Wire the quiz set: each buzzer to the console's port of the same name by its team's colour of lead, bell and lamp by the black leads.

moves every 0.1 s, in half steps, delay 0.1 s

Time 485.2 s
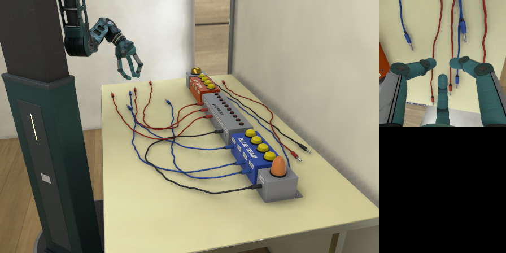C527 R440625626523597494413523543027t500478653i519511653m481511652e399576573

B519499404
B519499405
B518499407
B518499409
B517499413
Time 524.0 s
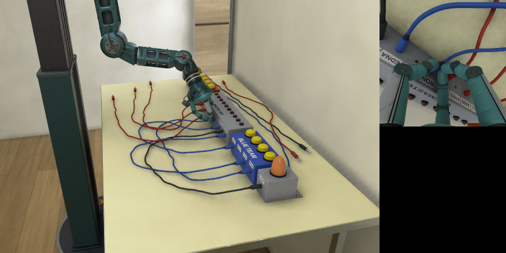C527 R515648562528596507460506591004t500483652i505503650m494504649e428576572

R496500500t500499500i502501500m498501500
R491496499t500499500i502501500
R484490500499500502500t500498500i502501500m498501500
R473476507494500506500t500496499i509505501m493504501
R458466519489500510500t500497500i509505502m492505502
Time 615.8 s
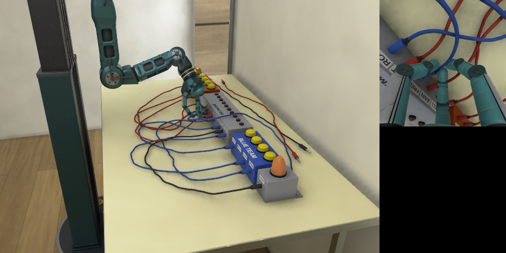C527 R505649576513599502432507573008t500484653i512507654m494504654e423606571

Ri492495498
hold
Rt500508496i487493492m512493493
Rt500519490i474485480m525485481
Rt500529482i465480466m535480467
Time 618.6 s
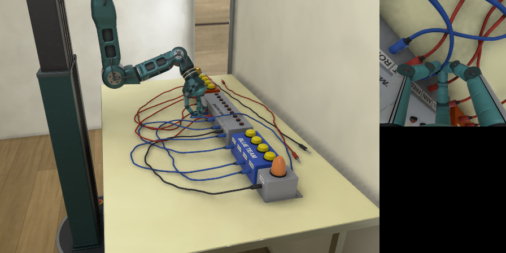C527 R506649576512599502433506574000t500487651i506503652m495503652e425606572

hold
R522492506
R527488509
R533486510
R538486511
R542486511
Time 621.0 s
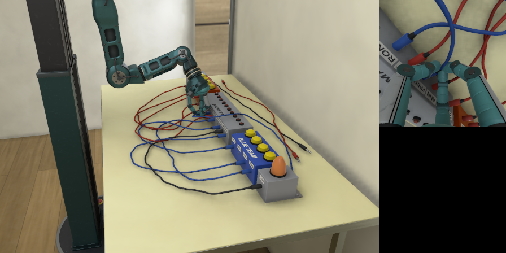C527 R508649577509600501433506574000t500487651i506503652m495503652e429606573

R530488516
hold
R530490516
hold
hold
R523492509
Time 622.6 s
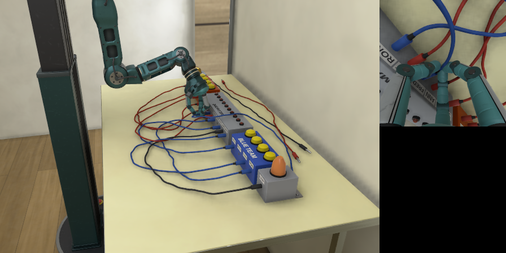C527 R508650577512599502433507574002t500486651i506504651m494504651e427606572

R496496500500500500500t500491502i515509502m485509501
R489488496t500492502i515508502m486508502
R475470492497502501500i511506502m488507503
R462450486494504499500t500499500i507504501m492505502
R452428471484508495500t500502500i500500501m500500501
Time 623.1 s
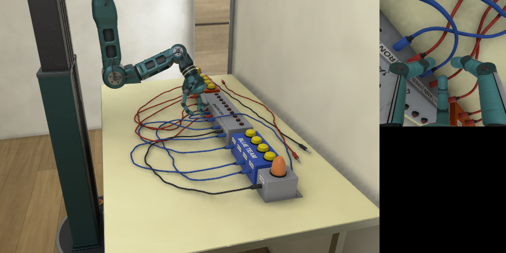C527 R504643575512599500434508575035t500476653i524514653m477513653e424606571

R448418458476512493500i496498500m504498500
R456426448472514493500i495497500
R469444447470516492500
R484462453469516493500
R491474464473512495500
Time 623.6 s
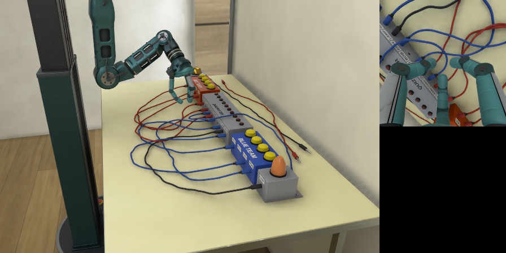C527 R494627562518595474445531578027t500479653i519511653m481511653e418605569

R497488482483508497500
R499496495
R500500500
hold
B499500499
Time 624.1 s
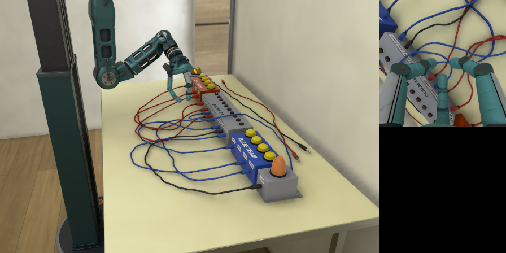C527 R493625560518593467448538577027t500479653i519511653m481511653e418605569

B494500493
B483500480
R497498498 B469501464
B457502450
R490496497 B447503439
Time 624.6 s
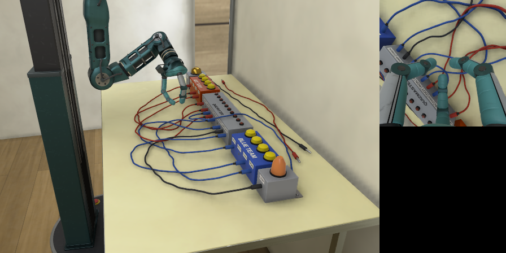C527 R482625550514593465455538581027t500479653i519511653m481511653e407605566

B440504432
R498500499 B436504427
B434504426
B435504427
B439504429
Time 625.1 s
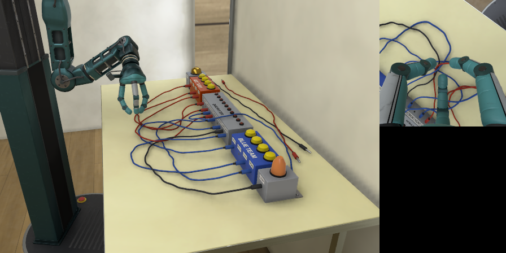C527 R441625529505593463478538590027t500479653i519511653m481511653e373605564

B445504436
R503500502 B453503447
B464502462
B477501476
R506502501 B490501489
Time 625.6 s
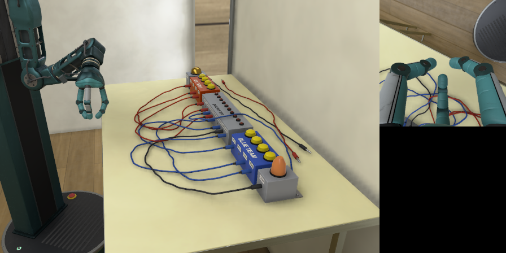C527 R410625522499593462495538592027t500479653i519511653m481511653e351605568

B502501492
B511501484
B519500468
B526500454
B532499443
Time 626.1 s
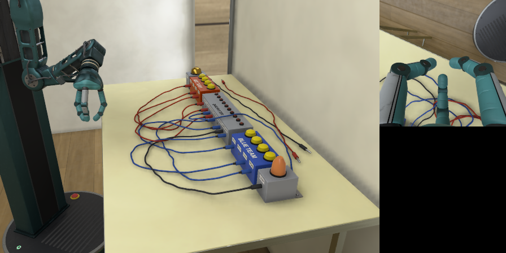C527 R413625514496593462501538593027t500479653i519511653m481511653e356605564

R502500497 B537498433
B542497425
B546497421
R499502497 B548496419
B548496417
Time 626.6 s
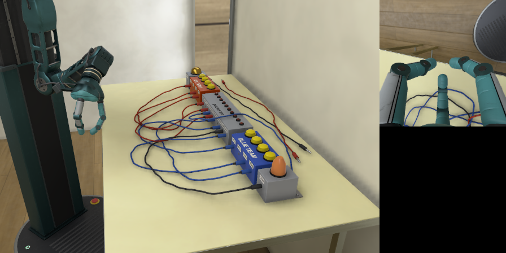C527 R415625487486593465525538589027t500479653i519511653m481511653e373605551

B547496419
B545496424
B541497431
B536497440
B531498450
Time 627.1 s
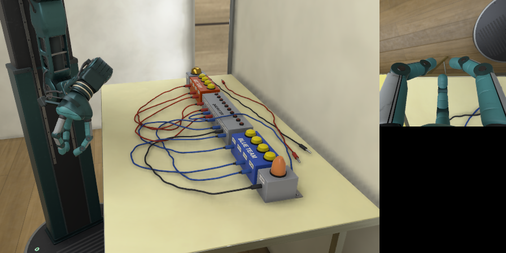C527 R410625462478593469546538581027t500479653i519511653m481511653e384605536

R499498502 B524498462
R501498503 B516499476
B507499488
R500498504 B503499500
B502499509
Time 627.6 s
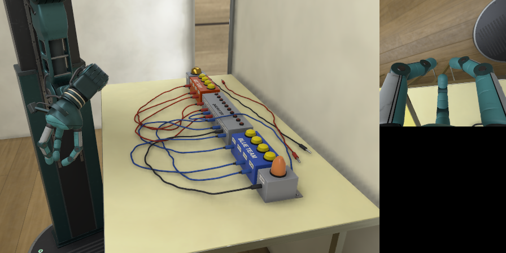C527 R407625452475593472554538575027t500479653i519511653m481511653e389605526

B504499518
B507499527
B509499536
B511500545
R502500501 B513500552
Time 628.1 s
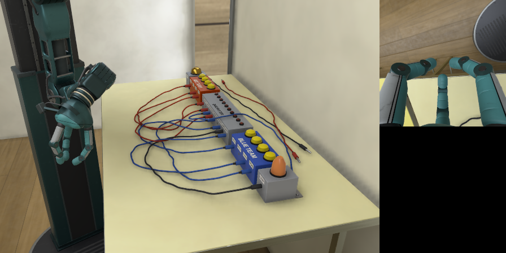C527 R418625452478593469546538581027t500479653i519511653m481511653e393605523

R501500503500498500500 B515500558
R502500501 B517500564
B518500572
R503500499 B520501578
B521501583
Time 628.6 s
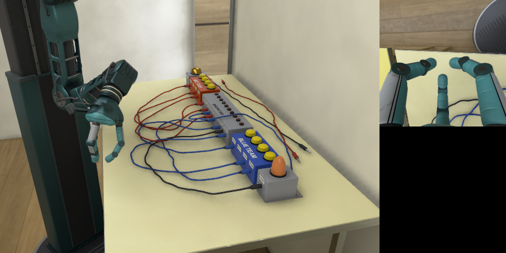C527 R442625455486593465526538589027t500479653i519511653m481511653e401605519

B522501586
B522501588
B522502591
B523502592
B523502592
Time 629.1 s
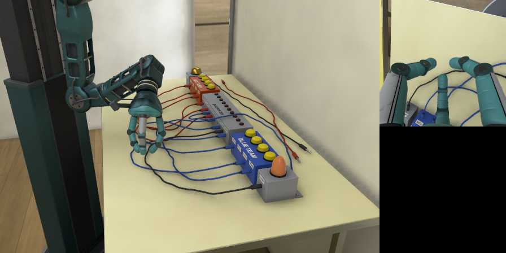C527 R471625467497593462498538593027t500479653i519511653m481511653e413605516

B523502590
B522502588
B521502584
B520502581
B520502576
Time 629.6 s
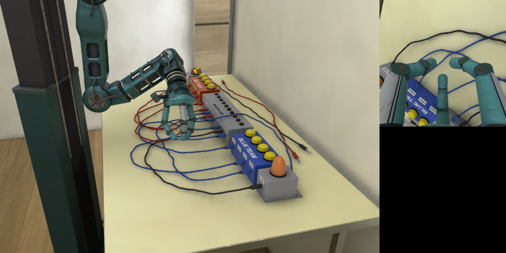C527 R495625488509593463470538588027t500479653i519511653m481511653e425605516

B518502570
B516501563
B515501555
B513501548
B511501541
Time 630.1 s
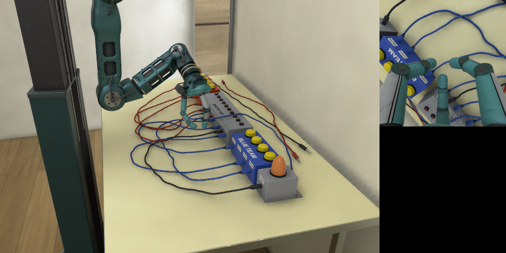C527 R508625507517593466452538579027t500479653i519511653m481511653e434605519

B508501532
R499500497 B507501523
B504501514
R499500497500502500500
hold
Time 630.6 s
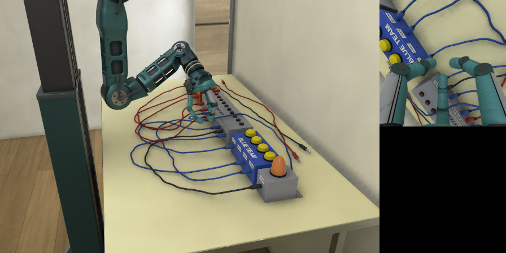C527 R512625514519593467446538575027t500479653i519511653m481511653e437605521

hold
hold
hold
R509476496502498501500t500498500i501501500m499501500 B500500500
R522452490505496503500t500493500i506503500m494503500
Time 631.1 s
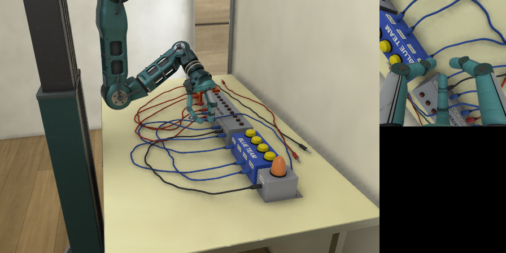C527 R512624513519593468446537575027t500478653i519511653m481511653e438606521

R550442479510494503500t500487500i511506500m489506500
R577446464511492504500t500484500i514508500m486508500
R598456456510490506500t500482500i516509500m484509500
R606468451510490506500t500482500i516509500m484510500
R609476451511490504500t500482499i517510499m483510499
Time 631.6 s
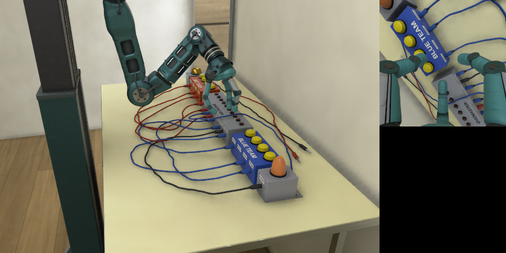C527 R532611504516596478439527574070t500455653i537522653m463522653e463604526

R609482451511490504500t500482499i517510499m483510499
R610486452510490503500t500482500i517510500m483510500
R610490452510490503500t500483500i515509500m485509500
R613494451509492505500t500489500
R613496451510492506500
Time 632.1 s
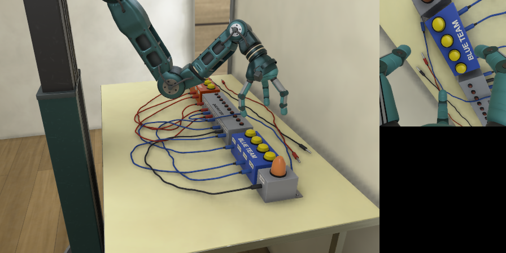C527 R561608491512599488431517571124t500429652i561535653m439535653e489592518

R611496454510490506500
R605498456511490504500
R592500462510490503500
R577500469508492502500
R560502477507492504500
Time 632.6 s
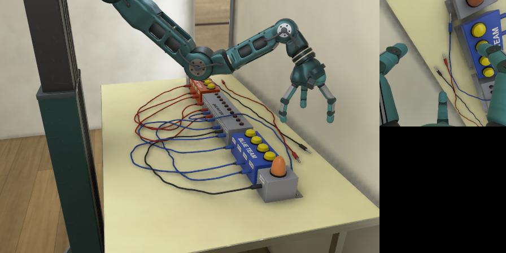C527 R586606480507600498425506566127t500428652i562536653m438536653e509573508

R544502484507494504500
R526502492503496502500
hold
hold
hold
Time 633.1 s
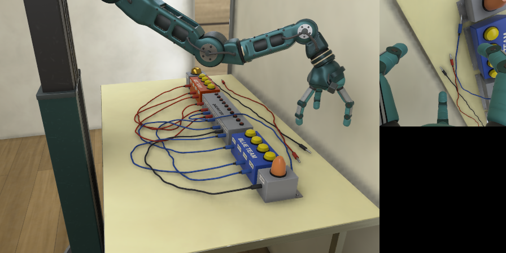C527 R592607477505600501423503563127t500428652i562536653m438536653e514565505

hold
hold
R499502502
R499502502
hold
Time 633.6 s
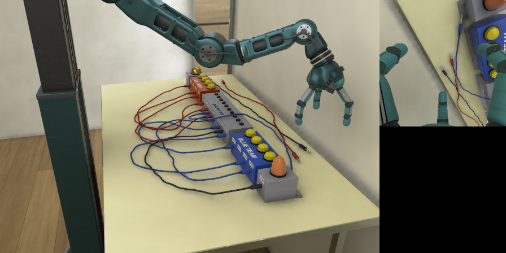C527 R592607478505600501423503563127t500428652i562536653m438536653e514565505

hold
R500504500
R500512500e500512500
R500526500e501526498
R500540500e500540500
R502550501e500544500
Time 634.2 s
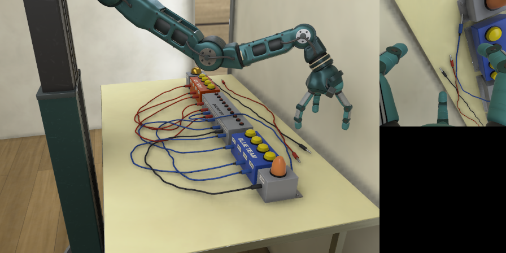C527 R592612478505600501423503563127t500428652i562536653m438536653e514570505

R500554500e498546499
R500548500e498544499
R500542500e500542500
R500540500e500542500
R500540500e500542500
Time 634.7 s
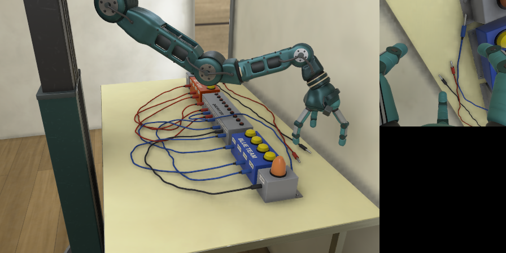C527 R592624478505600501423503564127t500428652i562536653m438536653e514579505

R500540500e500542500
R500540500e500542500
R500540500e500542500
R500542500e500542500
R500542500e500542500
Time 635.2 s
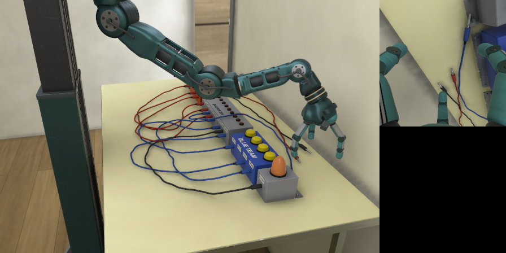C527 R592635478505600501423503563127t500428652i562536653m438536653e514591505

R499538502e500542500
R499530502e501540498
R500516500e501526498
hold
hold
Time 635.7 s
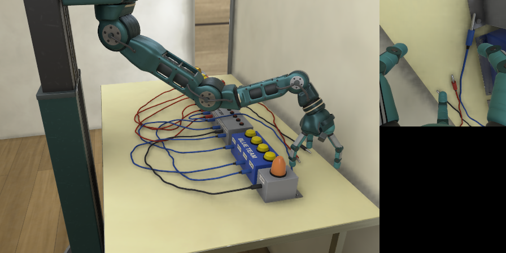C527 R592642478505600501423503563127t500428652i562536653m438536653e514601505

hold
hold
R497506501
R488522500
R479538499502500501500
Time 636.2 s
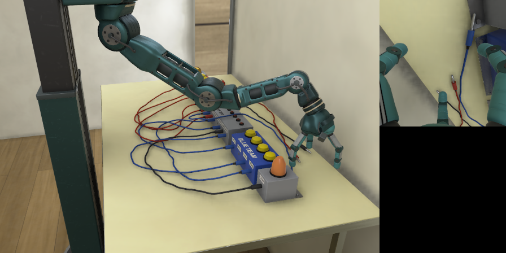C527 R592643478505600501423503563127t500428652i562536653m438536653e514601505

R484548500
R493548500
R499538502
R500528500
R500514500
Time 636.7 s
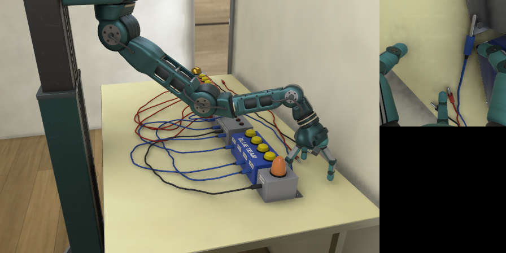C527 R589653478504600502423502564127t500428652i562536653m438536653e510606505

hold
hold
R508508498501500498500t500504500i498499500m502499500
R518508497t500510500i493496500m507496500
R526506495t500513500i489493500m510494500
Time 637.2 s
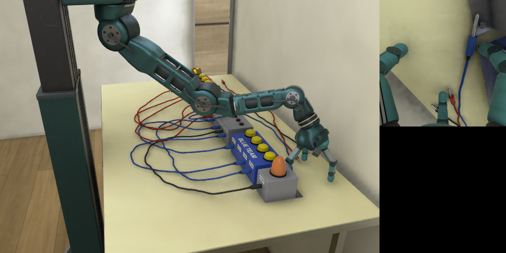C527 R591655478504600502423502564123t500432652i562536652m440535653e512604505

R531500495i489493500m510494500
R528500496i489494500m510494500
R524496495t500503500i489494500m510494500
R513480498t500503500i489494500m510494500
R504464500t500506500i489494500m510494500
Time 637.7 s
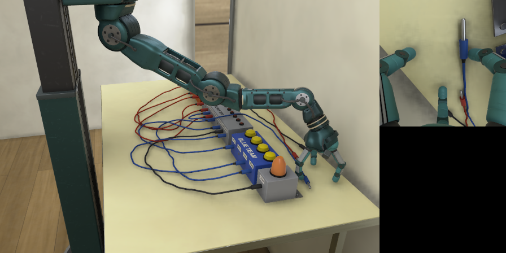C527 R597653476504600502423502564091t500442652i545526652m455526652e517595504

R500472500t500508500i489494500m510494500
Rt500509500i490494500m510494500
R500500500t500511500i490494500m510494500
Rt500512500i490494500m511494500
Rt500512500i490494500m511494500
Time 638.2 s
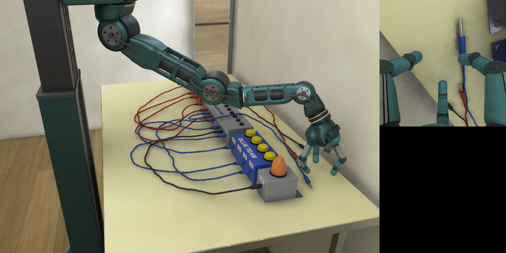C527 R597650476505600502423502564062t500455652i531518652m468518653e517595504

Rt500512500i490494500m511494500
Rt500512500i492495500m505497500
Rt500512500i496498500m505497500
R500498500t500503500m502499499
Rt500507497i489494495m513492495
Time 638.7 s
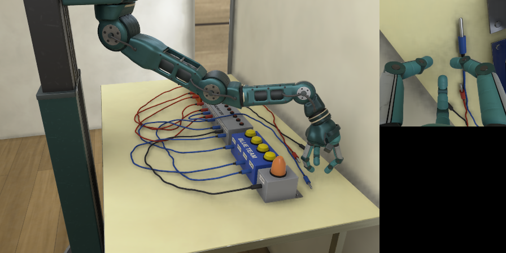C527 R597650476505600502423502564032t500474652i520512652m480512653e517595504

Rt500502500i499499500m501499500
Rt500505499i495497498m504497498
Rt500513496i487492493m513492493
R501496498t500502501i503502502m497502502
R500486500t500503499i496498499m503498499e500486500
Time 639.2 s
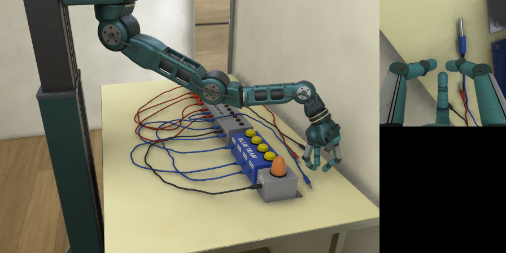C527 R597649476505600502423502564007t500484649i509505648m492505648e517594504

R498472499t500494503i510506505m489506505e498472499
R498458499e498460499
R500448500e500456500
R500446500e500456500
R500454500e500458500
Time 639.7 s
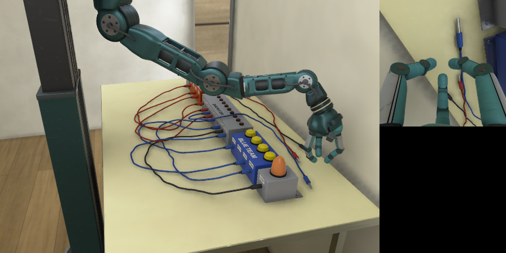C527 R597638476505600502423502564026t500478652i518511652m482511653e517585504

R500460500e500458500
R500462500e500460500
R500462500e500462500
R499464502e500462500
R499460502e500460500
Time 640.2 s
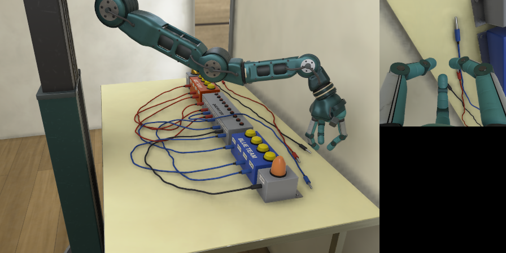C527 R597628476505600502423502564027t500478652i519511652m481511653e517574504

R500460500e500458500
R500462500e500460500
R500470500e500462500
R500482500e500472500
hold
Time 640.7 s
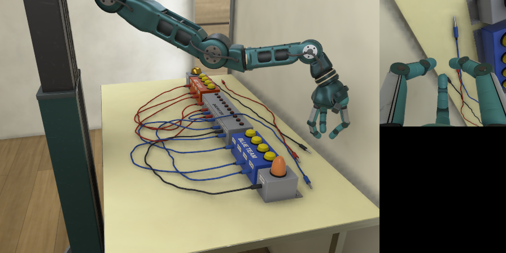C527 R597619476505600502423502564027t500478652i519511652m481511653e517564504

hold
hold
hold
R500502500509510501500
R497508501519522500500
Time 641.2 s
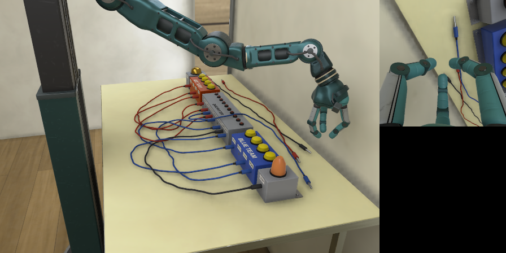C527 R597620477505600504424501565027t500478652i519511652m481511653e518563503

R496512500524534498500
R491514499526546499500
R488514500523554500500
R485514502521560501500
R485514502516562500500
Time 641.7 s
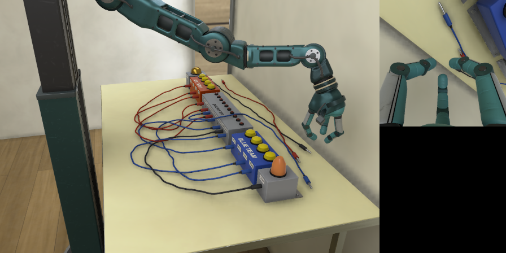C527 R595623477512597522457485589027t500478652i519511652m481511653e518561500

R485512502514564499500
R485510502513564501500
R485508502512564500500
R485508502511564502500
R486508503511564502500
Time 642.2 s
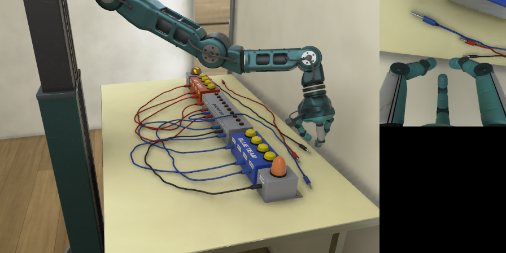C527 R591626478525594523513474596027t500478652i519511652m481511653e516566501

R489506503509564501500
R486506503509564501500
R486506503509564501500
R489504503509564501500
R492504502509564501500
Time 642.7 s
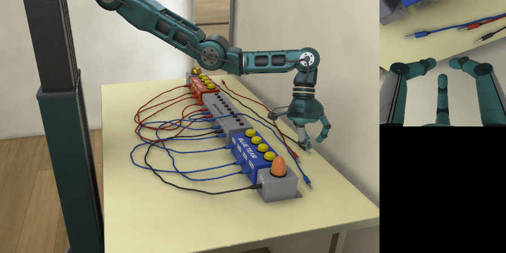C527 R588628478536593512563467570027t500478652i519511652m481511653e516567502

R492502502509564501500
R492504502509564501500
R492504502510564499500
R492502502510564499500
R493502500508564498500
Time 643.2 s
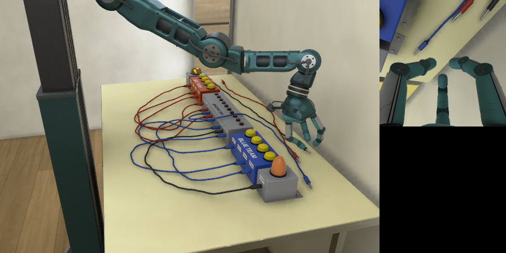C527 R586629478539592498590462521027t500478652i519511652m481511653e517565502

R493502500508564498500
R493502500508564498500
R495502501509564496500
R497502501508564495500
R495502501508566495500
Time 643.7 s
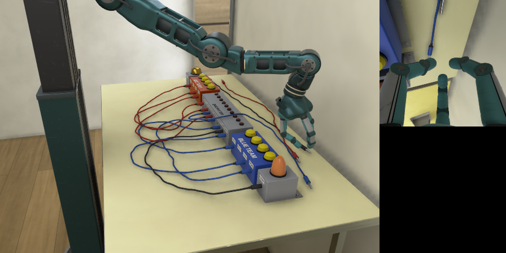C527 R585629478536592484587460471027t500478652i519511652m481511653e516565502

R496500502508566495500
R497502501506564494500
R497502501506564494500
R497502501506564494500
R499502502506566494500
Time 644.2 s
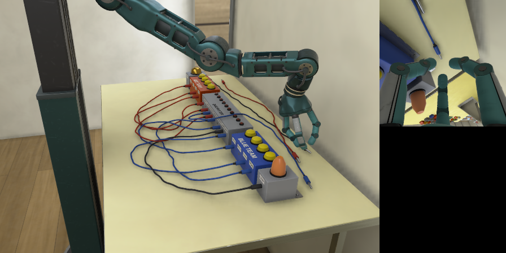C527 R584630478526592469549460423027t500478652i519511652m481511653e515568502

R499502502506566494500
R499502502506564494500
R502502501504564493500
R502504501504564493500
R502504501504564493500
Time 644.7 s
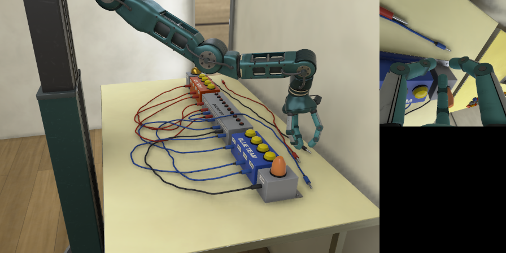C527 R583630478510592463495463407027t500478652i519511652m481511653e514570503

R503504499504564493500
R504504500504564493500
R505504499504564493500
R504506498504564493500
R505506496504566493500
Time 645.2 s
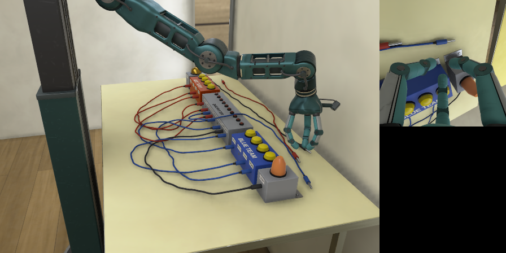C527 R584632478494594465443468425027t500478652i519511652m481511653e514569503

R505508496505564491500
R506510494506564490500
R505514491508564491500
R506516490509564489500
R505520487511562486500
